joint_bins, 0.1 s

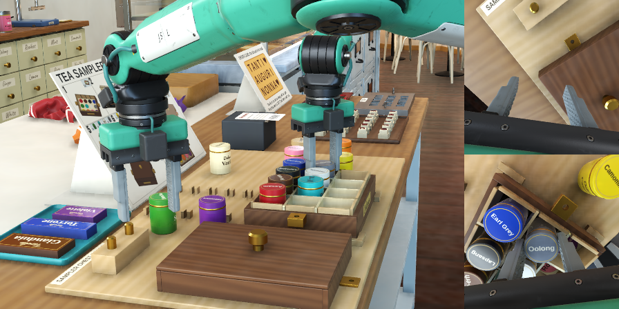R joints 95 30 -107 115 -92 75 -50, 482 -76 78, 0 0 -100, -70 -71 0, 43. L joints 111 48 -123 90 105 -73 -10, 641 349 130, 0 -1 -100, -70 -71 1, 63. Torso joints 556. Base. Camera 231 1196 451, 31 -92 -26, -95 -31 -3

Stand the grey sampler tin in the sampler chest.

128 128 128 128 128 128 128 128 128 128 128 128 128 128 128 146 128 128 128 128
